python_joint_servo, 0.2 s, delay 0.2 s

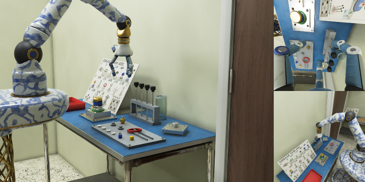R joints -6 31 3 93 -1 57 33, 549 72 223, 0 1 -100, 91 -41 0, 75, tips 0 -48 147, 39 22 147, -38 22 147. Torso joints 581. Base. Camera -327 -1491 472, 51 84 -19, 85 -52 0
arm.servo_j([-0.098, 0.534, 0.058, 1.615, -0.023, 0.991, 0.579])
arm.gripper.move(0.075)
arm.move_thumb(0.000, -0.048, 0.147)
arm.move_index(0.039, 0.022, 0.147)
arm.move_middle(-0.038, 0.022, 0.147)
torso.move(0.581)
base.move(0.000, 0.000, 0.000)

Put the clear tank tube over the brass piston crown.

arm.servo_j([0.006, 0.769, 0.041, 1.212, -0.020, 1.152, 0.446])
arm.gripper.move(0.063)
arm.move_thumb(0.000, -0.041, 0.146)
arm.move_index(0.035, 0.020, 0.146)
arm.move_middle(-0.034, 0.020, 0.146)
